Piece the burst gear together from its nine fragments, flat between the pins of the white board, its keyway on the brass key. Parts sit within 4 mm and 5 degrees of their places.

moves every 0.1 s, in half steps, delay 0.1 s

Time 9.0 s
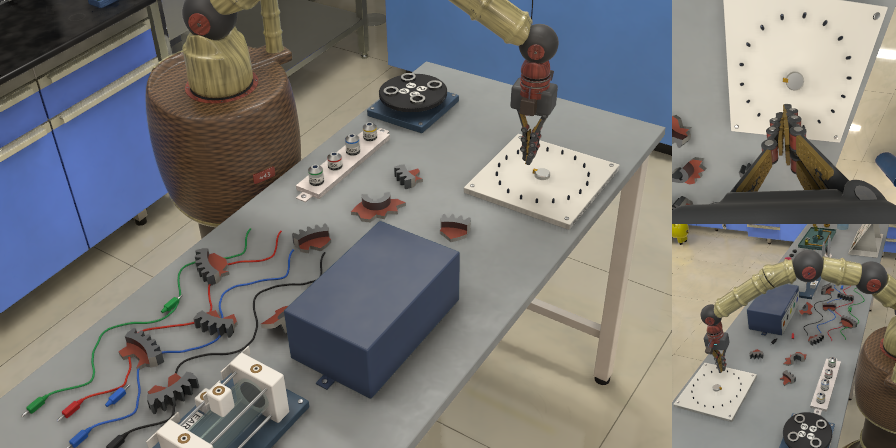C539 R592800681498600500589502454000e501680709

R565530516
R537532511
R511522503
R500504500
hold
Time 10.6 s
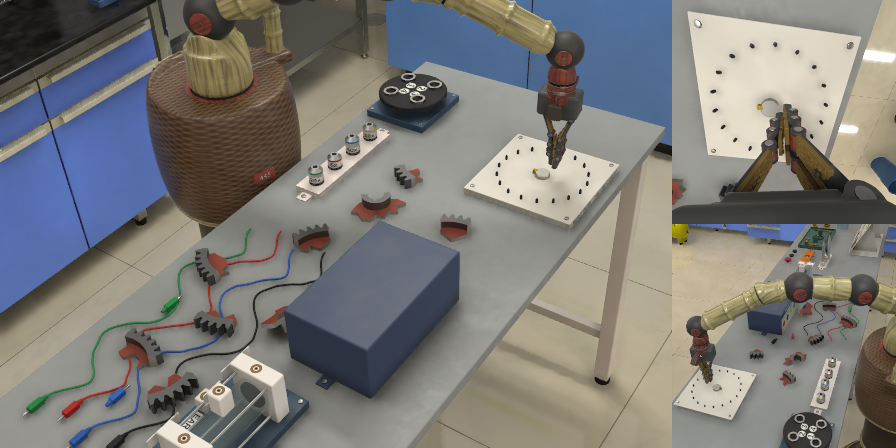C539 R605807684499600500589501454000e510699711

R457480495501500499540
R445486494501502499540
R423488490500508500540
R401488488500518500540
R382490484500530500540
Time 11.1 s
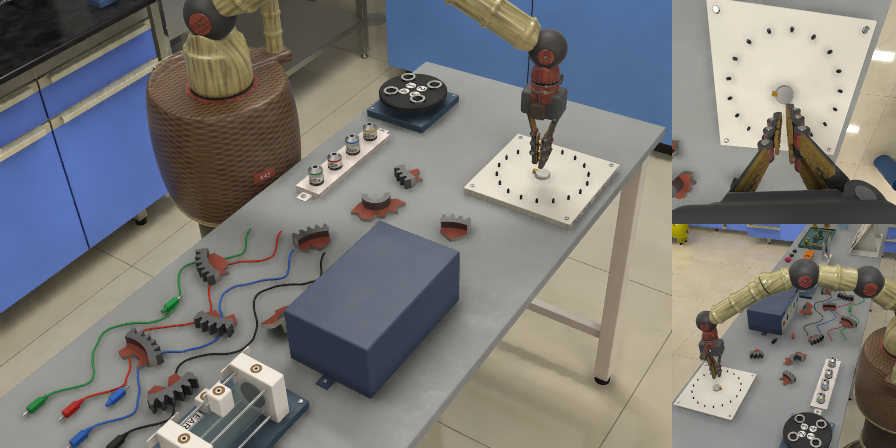C539 R594805682500600500588500452010e504685710

R371490482500538500540
R367492483500540503539
R367492483500542503500
R368494484501542501500
R368494482501542501500
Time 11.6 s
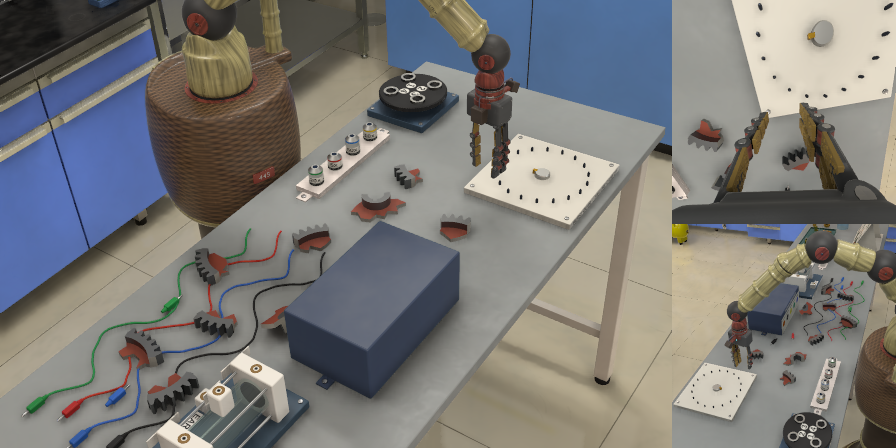C539 R562803677500600500568500427054e487664707

R368494482500542503500
R368494482500542503500
R367494483499542501500
R367494483499542501500
R368492482501542501500
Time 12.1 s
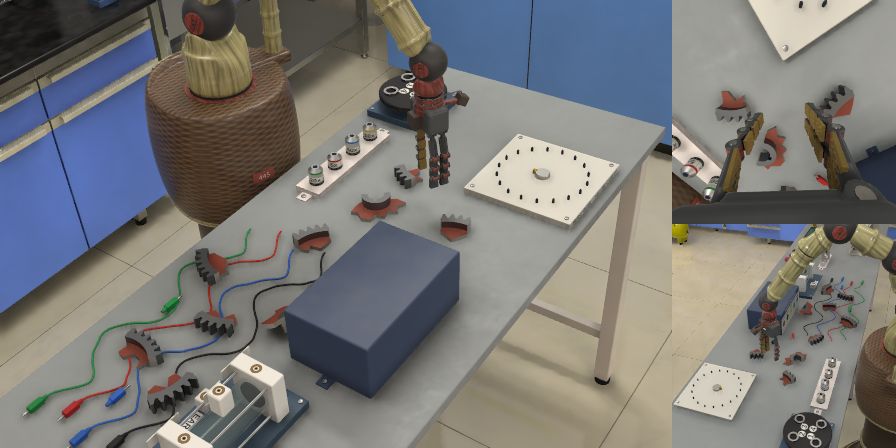C539 R528802672500600500536500407066e470651705

R369492480501540501500
R379494481500532503500
R392496485500524503500
R416496489500514503500
R439496491
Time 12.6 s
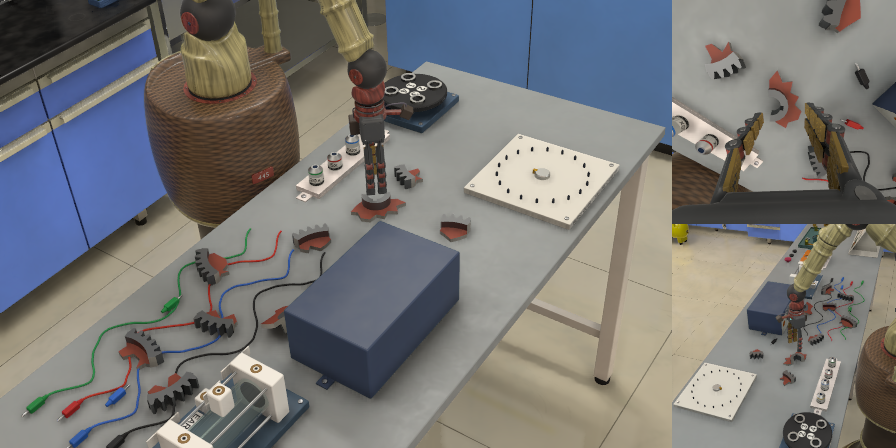C539 R497802668500600501505500400066e453643703

R466496495
hold
hold
hold
R511508503500500500463
